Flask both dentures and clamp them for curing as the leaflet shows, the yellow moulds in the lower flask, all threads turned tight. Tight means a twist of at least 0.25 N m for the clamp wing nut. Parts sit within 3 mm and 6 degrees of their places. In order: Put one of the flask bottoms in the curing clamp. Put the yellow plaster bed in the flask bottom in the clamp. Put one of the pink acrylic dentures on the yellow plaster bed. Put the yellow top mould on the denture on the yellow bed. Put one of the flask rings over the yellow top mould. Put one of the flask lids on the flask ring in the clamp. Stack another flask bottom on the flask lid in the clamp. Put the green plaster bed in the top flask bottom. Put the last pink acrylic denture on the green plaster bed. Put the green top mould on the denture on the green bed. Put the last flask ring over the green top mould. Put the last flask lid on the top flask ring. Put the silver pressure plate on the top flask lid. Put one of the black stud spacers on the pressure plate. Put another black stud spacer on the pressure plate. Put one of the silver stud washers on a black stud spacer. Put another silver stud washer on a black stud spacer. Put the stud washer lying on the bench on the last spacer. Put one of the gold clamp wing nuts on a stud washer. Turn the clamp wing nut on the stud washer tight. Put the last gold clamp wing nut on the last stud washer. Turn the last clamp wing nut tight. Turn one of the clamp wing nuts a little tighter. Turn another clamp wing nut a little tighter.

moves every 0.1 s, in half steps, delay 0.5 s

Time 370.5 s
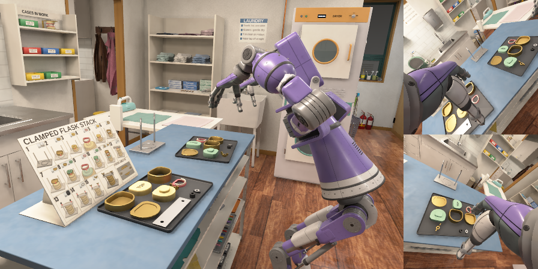C516 R557560616500600500420500560096t515488623i521606624m504606625r487607622e620524662 L528550525500600500580500440096t515512623i521394624m504394625r487393622e585536457

hold
R500494500 L500494500
R501478498e490500503 L501480498e491492496
R503460499e484492502 L503462499502500501500e485482494
R501450498501500503500e490478498 L501450498e484470496
R500450500e495472496 L500450500e485466499
R500454500e498470495 L502454501e487464499
R500464500e499472497 L500462500e491466496
R500468500e501472498 L497466501e491466496
R499478502499500497500e501476498 L497476501e491470495
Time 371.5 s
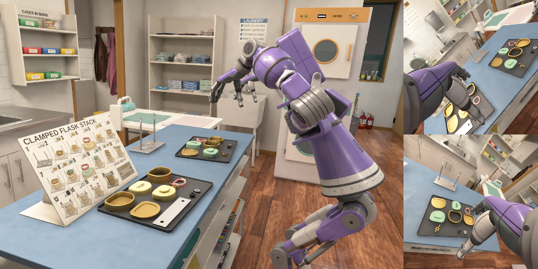C516 R558552615499600500420499560096t515488623i521606624m504606625r487607622e618522662 L528542525499600501580501440096t515512623i521394624m504394625r487393622e582532456

R497492503e497492501 L497490503498500499500e491482496
hold
L499504502
hold
hold
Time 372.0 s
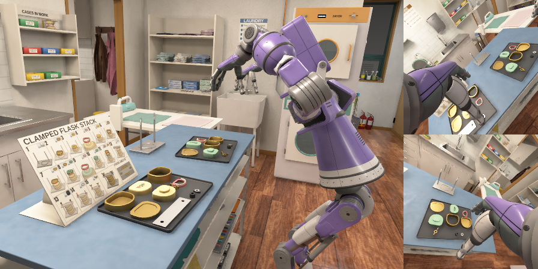C516 R558541615499600500420499560096t515488623i521606624m504606625r487607622e618514661 L528531525500600501580501440096t515512623i521394624m504394625r487393622e579523455

R500500500
B501503503
B503508510
B505515518
B507521525
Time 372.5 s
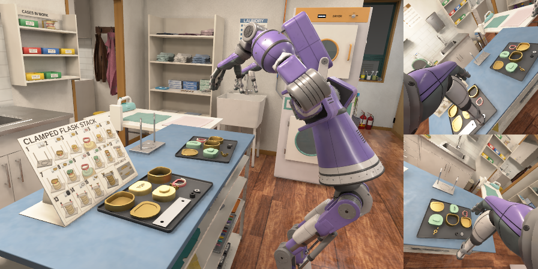C516 R558542616500600500420500560096t515488623i521606624m504606625r487607622e618514661 L528532525500600500580500440096t515512623i521394624m504394625r487393622e579522455

B508527531
B509530535
B510533539
B510534541
B510534540
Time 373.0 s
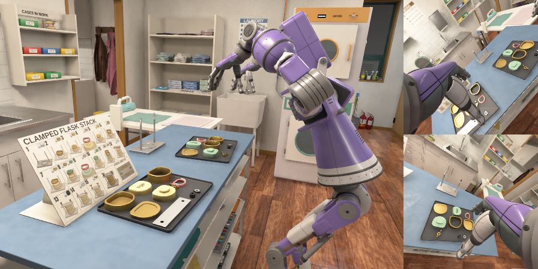C516 R550542608500600500417500556096t515488623i521606624m504606625r487607622e608514656 L524532516500600500583500444096t515512623i521394624m504394625r487393622e579522448

B510533540
B510531537
B509527532
B507522526
B505517521
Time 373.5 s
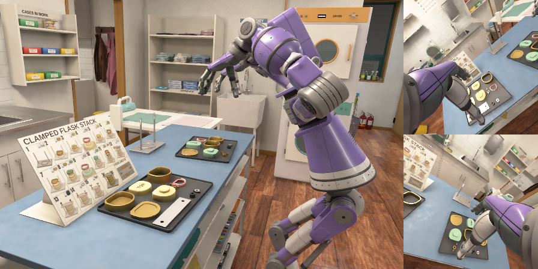C516 R528542582500600500410500543096t515488623i521606624m504606625r487607622e579514638 L517532487500600500590500457096t515512623i521394624m504394625r487393622e581522428

B503511514
hold
B503504505
B508509513
B513516523
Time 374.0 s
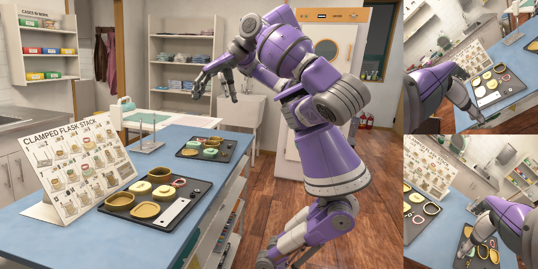C516 R514542559500600500405500532096t515488623i521606624m504606625r487607622e558514621 L514532464500600500595500468096t515512623i521394624m504394625r487393622e584522413

B517523532
B520529539
B523533545
L501500498 B524534546
B524534547
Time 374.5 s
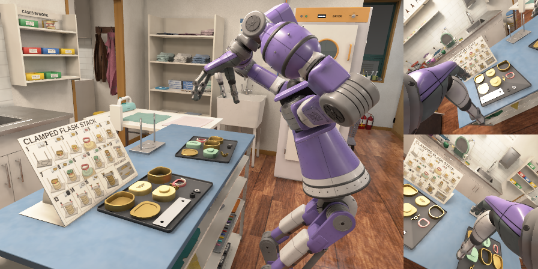C516 R509542551499600500404500528096t515488623i521606624m504606625r487607622e549514615 L513531456500600500596500473096t515512623i521394624m504394625r487393622e585522408

B523532544
B521528540
B517523533
B512517523
B507510514
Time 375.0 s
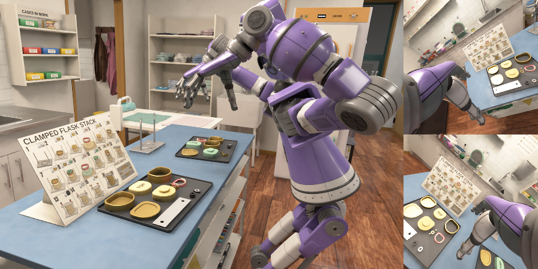C516 R489542519500600500401500512096t515488623i521606624m504606625r487607622e519514589 L509532426500600500599500489096t515512623i521394624m504394625r487393622e589522392

hold
hold
hold
hold
hold
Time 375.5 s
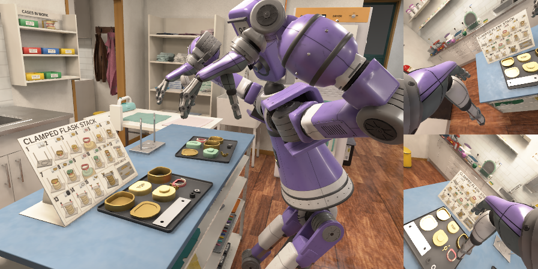C516 R480542497500600500400500500096t515488623i521606624m504606625r487607622e501514570 L510532406500600500600500500096t515512623i521394624m504394625r487393622e593522381

hold
hold
hold
hold
Ri501500500r500487501
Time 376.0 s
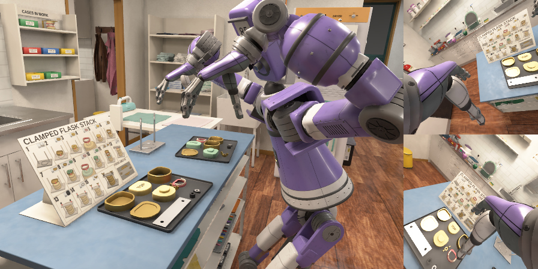C516 R480542497500600500400500500096t515488623i521606624m504606625r487607622e502514570 L510532407500600500600500500096t515512623i521394624m504394625r487393622e593522381

Ri502500500m501500500r500460494
Ri502500500m502500500r502439468
Rm502500500r503449451
Rr503476453
hold
hold
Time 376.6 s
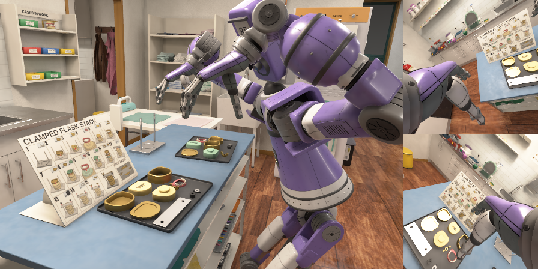C516 R480542497500600500400500500096t515488623i522605624m504606625r487599622e502514570 L510532407500600500600500500096t515512623i521394624m504394625r487393622e593522381

Rr500500497
hold
R500504496497500497500
R500510489491500495500e499504502
R502514484487502491500e499504502
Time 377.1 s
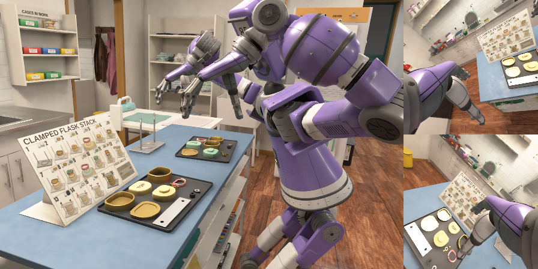C516 R480542497500600500400500500096t515488623i523606624m506606625r490540568e502514570 L510532407500600500600500500096t515512623i521394624m504394625r487393622e593522381

R502518477482502486500e500506506
R503522471477504482500e499508508
R505524465473506477500e497512507
R504524461468508473500e498512510
R504524456463512469500e498516512
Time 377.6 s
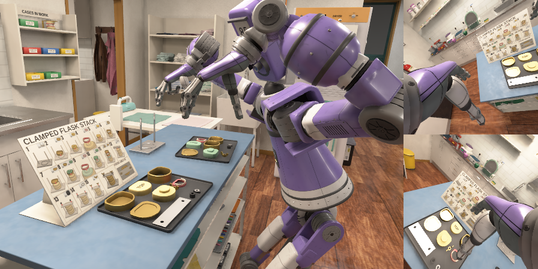C516 R480544495504600494400504501096t515488623i523606624m506606625r490540566e501515570 L510532407500600500600500500096t515512623i521394624m504394625r487393622e593522381

R503518452458516464500e497520514
R500512449453520460500e497522514
R497506447448524456500e498522516
R490498447444530451500e498522516
R482490448442536445500e496522516
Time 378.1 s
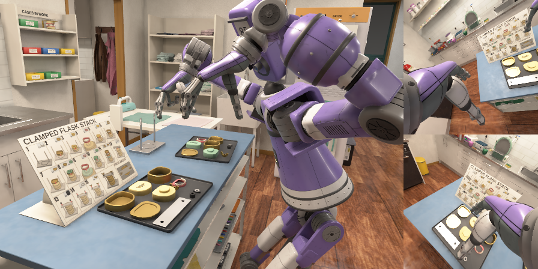C516 R482550483525591466404528503096t515488623i523606624m506606625r490540566e501518572 L510532407500600500600500500096t515512623i521394624m504394625r487393622e593522381

R469484447440542438500e497528514
R457478449439546431500e492534503
R444476451437552420500e492532499
R430482454435556408500e487538489
R417494455436558398500e483544476
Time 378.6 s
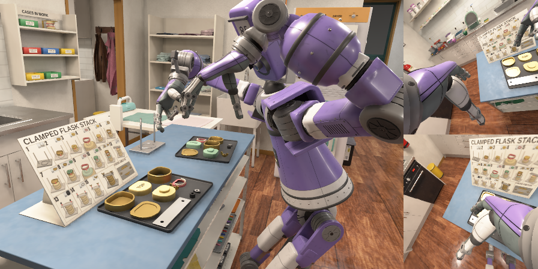C516 R481549467542546422427568501096t515488623i523606624m506606625r490540566e500524576 L510532407500600500600500500096t515512623i521394624m504394625r487393622e593522381

R407512453435562385500e480550462
R403538456437562375500e480550447
R406572460438562367500
R412604462438566360500
R426630469438568360500e489564423
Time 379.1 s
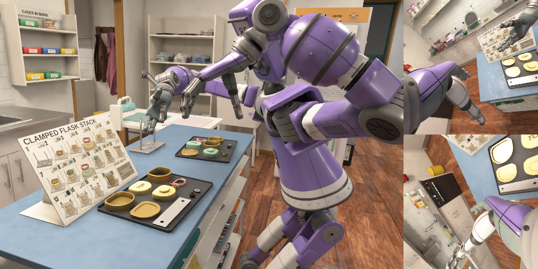C516 R463541453499471404493595471096t515488623i523606624m506606625r490540566e497534573 L510532407500600500600500500096t515512623i521394624m504394625r487393622e593522381

R443638480439572365500e495556423
R461638496439576374500e501546430
R474620511444580389500e505532438
R482602525446584400500e506522445
R489580539448588411500e505512453
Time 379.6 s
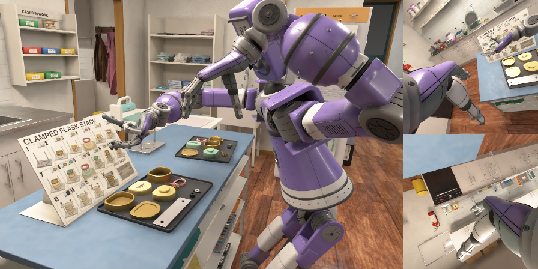C516 R435563444412488453543526413096t515488623i523606624m506606625r490540566e493550556 L510532407500600500600500500096t515512623i521394624m504394625r487393622e593522381

R493554547451588427500e504502463
R498536549455586440500e503494469
R502518550459584450500e501488475
R505504549466578459500e502484479
R508498546471574465500e500484483
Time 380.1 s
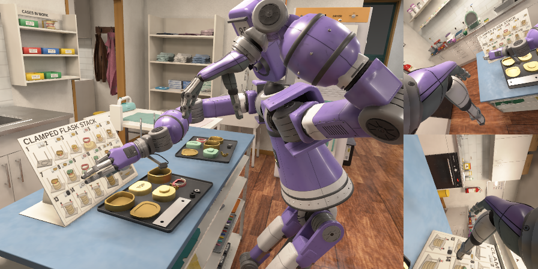C516 R427597451429570506459466415096t515488623i523606624m506606625r490540566e494559540 L510532407500600500600500500096t515512623i521394624m504394625r487393622e593522381

R510490540475568471500e499480485
R514490535481560478500e501484487
R514486531486552482500e502484490
R514490525489544485500e502486490
R512492520492534488500e500490494
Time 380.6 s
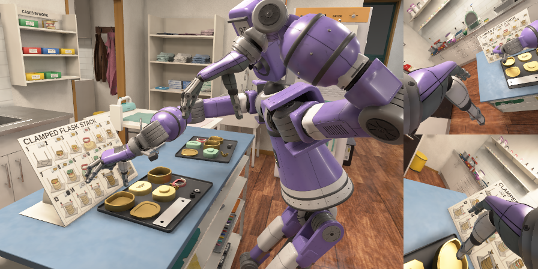C516 R430603465477597510404479484096t515488623i523606624m506606625r490540566e494556534 L510532407500600500600500500096t515512623i521394624m504394625r487393622e593522381

R509492514493524491500e500492496
R507496509496516494500e501494498
hold
R502500501
R500498500500500500500
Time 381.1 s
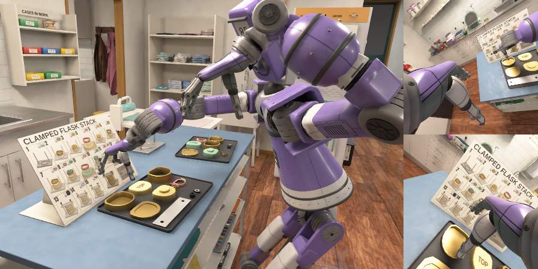C516 R434601473497600502405497532096t515488623i523606624m506606625r490540566e494552532 L510532407500600500600500500096t515512623i521394624m504394625r487393622e593522381

hold
hold
R501536498t500504501i500496501m500496500
R501570498t500505501i500495501m500498500
R500582500t500514504i500490503m500493501r500500498
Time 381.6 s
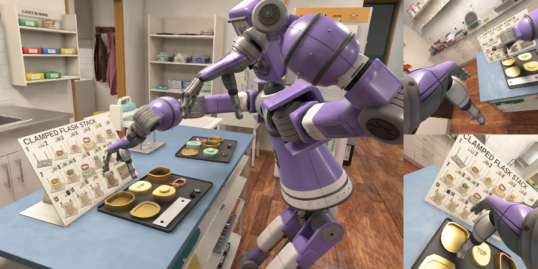C516 R435600474500600500408500539096t515488623i523606624m506606625r490540566e494551532 L510532407500600500600500500096t515512623i521394624m504394625r487393622e593522381

R499572502t500502501i501499500m500499500r499500500
R500544500t500498500m500498500r500500501
Rr500500501
hold
hold
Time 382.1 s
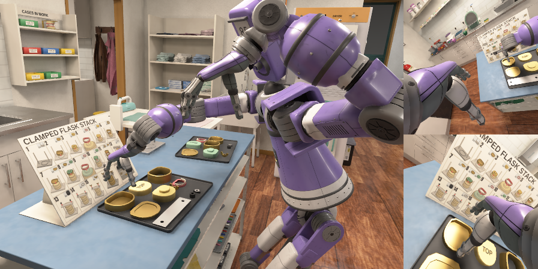C516 R435612474500600500408500539093t515494625i523600626m506603626r490540566e495558531 L510532407500600500600500500096t515512623i521394624m504394625r487393622e593522381

R501518503
R503536503500502500500
R504540501
R500530500
R500516500
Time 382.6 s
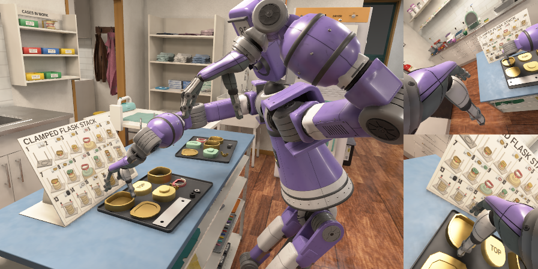C516 R435618474500600500408500539094t515492624i524601625m506601626r490540566e496561530 L510532407500600500600500500096t515512623i521394624m504394625r487393622e593522381

hold
hold
R500500500
Rt500503500i500497500m500498500
Rt500505500i500494500m500496500
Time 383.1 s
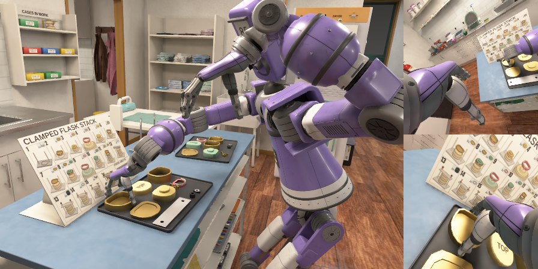C516 R436626475500600500408500539094t515492624i524601625m506601626r490540566e497566529 L510532407500600500600500500096t515512623i521394624m504394625r487393622e593522381

Rm500496500
Rt500499500i500499500m500495500
Rm501500500
Rt500514502i499493501m500495500r500500499
Rt501528502i499486502m500489500r500500497
Rt501537499i499481501m500483499
Ri499481501m500483499r500500497
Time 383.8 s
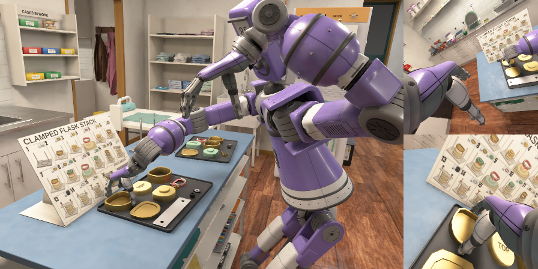C516 R436626475500600500408500539088t515495624i524597625m506598625r490540566e497566529 L510532407500600500600500500096t515512623i521394624m504394625r487393622e593522381

Rr500500497
Rt501533499
Rr500500497
hold
R500494500r500501497e496490500
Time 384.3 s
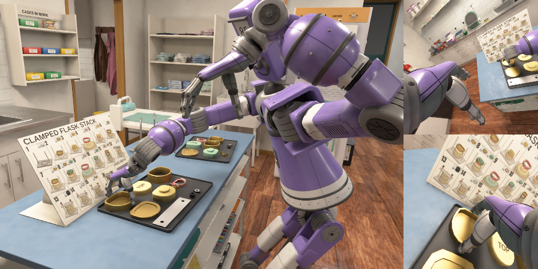C516 R436626474500600500408500539084t515498625i524596625m506597625r490540563e497566529 L510532407500600500600500500096t515512623i521394624m504394625r487393622e593522381

R500466500e492476505
R500438506e487466517
R504434534r500501498
R511448566
R512468590500498500500
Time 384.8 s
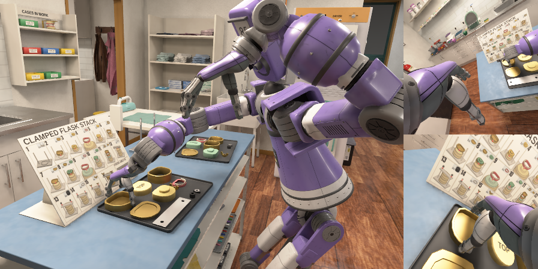C516 R436626475500600500408500539084t515497625i524596625m507597625r490541559e497565529 L510532407500600500600500500096t515512623i521394624m504394625r487393622e593522381

R515488605e497494613
R518498610e506496612
R517496607501498498500e514496608
R517496607e522496603
R516496609500498500500e529494601
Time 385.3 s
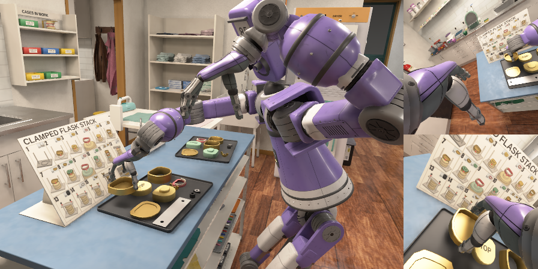C516 R437613487499600500408500539084t515498625i524596625m507597625r490542556e493559546 L510532407500600500600500500096t515512623i521394624m504394625r487393622e593522381

R516496609e537492598
R517498607501498498500e544492592
R515494606e550488588
R517498605e554490583
R517498605500498500500e559490576
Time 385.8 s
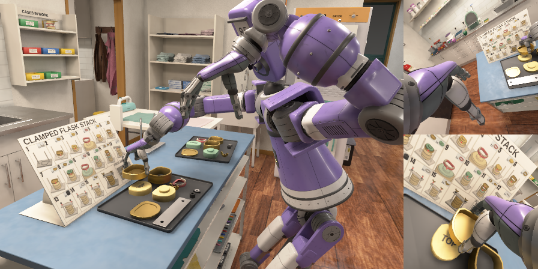C516 R442613517499600500407500537084t515498625i524596625m507597625r490542556e498558576 L510532407500600500600500500096t515512623i521394624m504394625r487393622e593522381

R517496607e564488572
R517494607e568486567
R517498605e568488558
R515498606500498500500e568486552
R515496606e570486546
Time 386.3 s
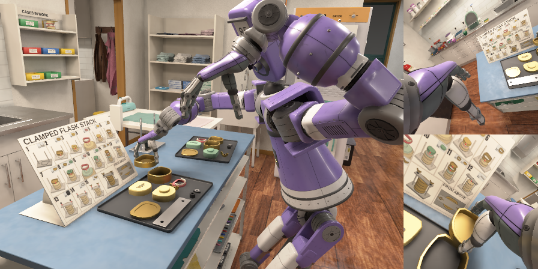C516 R446614547500600500406500535084t515498625i524596625m507597625r490542556e512556600 L510532407500600500600500500096t515512623i521394624m504394625r487393622e593523381

R517494607e568488539
R517494607502498501500e566486534
R516498609e560488527
R510496609e552492520
R498496606500498500500e532490512
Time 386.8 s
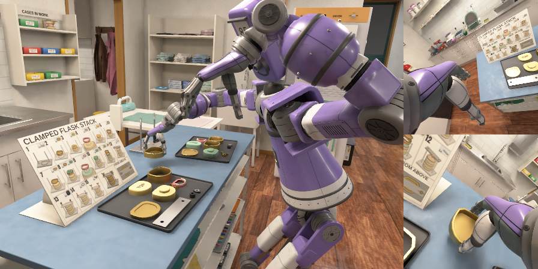C516 R450614576500600499406500534084t515498625i524596625m507597625r490542556e531553616 L510532407500600500600500500096t515512623i521394624m504394625r487393622e593522381

R480498602
R453496593
R433496579
R419498565
R414502557
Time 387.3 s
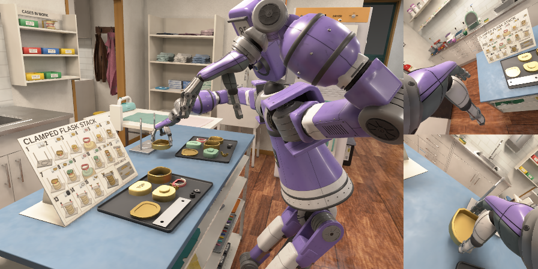C516 R453614606500600500405500532084t515498625i524596625m507597625r490542556e546550623 L510532407500600500600500500096t515512623i521394624m504394625r487393622e593522381

R434522539
R456540524
R481528510
R496506500
hold
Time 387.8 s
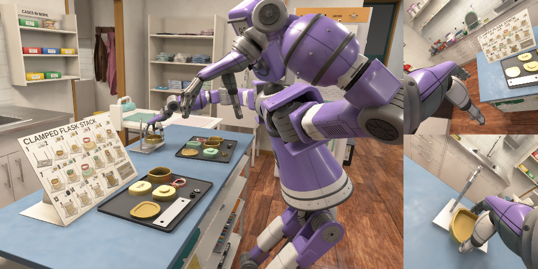C516 R435615628501600499405501532084t515498625i524596625m507597625r490542556e531552616 L510532407500600500600500500096t515512623i521394624m504394625r487393622e593523381

hold
hold
hold
R499502497500504500500
R499508497500506500500
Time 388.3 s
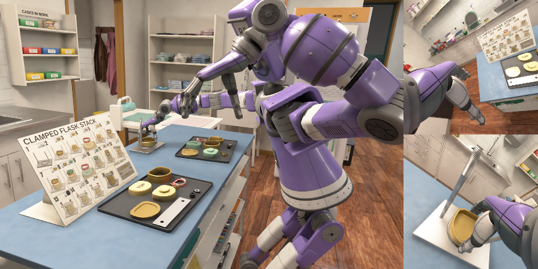C516 R429621631500600500405500532084t515498625i524596625m507597625r490542556e524556611 L510532407500600500600500500096t515512623i521394624m504394625r487393622e593523381

R499506497500504500500
hold
hold
R500500500t501517501i499491501m500491500
Rt500499500i500499500m500499500
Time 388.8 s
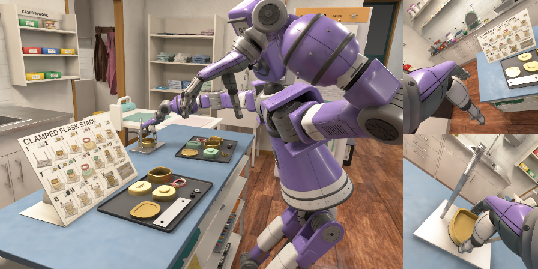C516 R429622631500600500406500535084t515498625i524596625m507597625r490542556e523557610 L510532407500600500600500500096t515512623i521394624m504394625r487393622e593523381

Ri500501500m500501500
Rt500499500i500502500m500502500
Rt500499500i500502500m500502500
Rt500499500i500503500m500503500
Rt500498500i500503500m500503500
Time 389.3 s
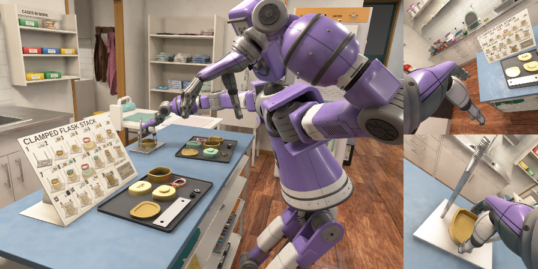C516 R429623631500600500406500535087t515495624i524596625m506597625r490542556e523557610 L510532407500600500600500500096t515512623i521394624m504394625r487393622e593523381

Ri500503500
Rr500499505
Rm500501500r500498506
Rt500499500r500498506
Rr500499505
R503484499r500500504
R506456496
R525448484
R559470463r500500501
